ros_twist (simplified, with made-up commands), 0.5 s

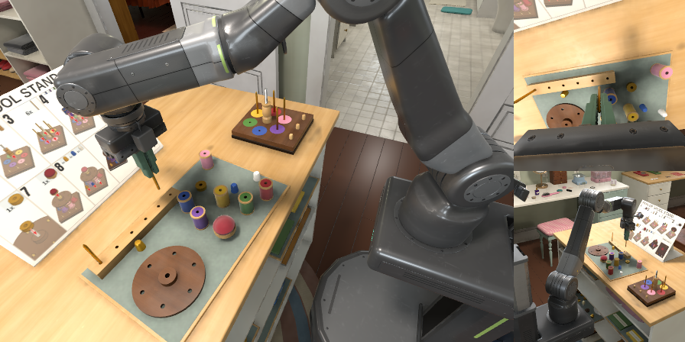R 626 223 137, 0 0 -100, -18 -98 0, 5. Base. Camera 226 498 541, 34 -62 -71, -90 -42 -6

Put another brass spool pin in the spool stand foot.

twist: {linear: {x: -0.031, y: -0.227, z: 0.001}, angular: {x: 0.00, y: 0.00, z: 0.00}}
gripper: {position: 0.000}
cmd_vel: {linear: {x: 0.000, y: 0.000}, angular: {z: 0.000}}
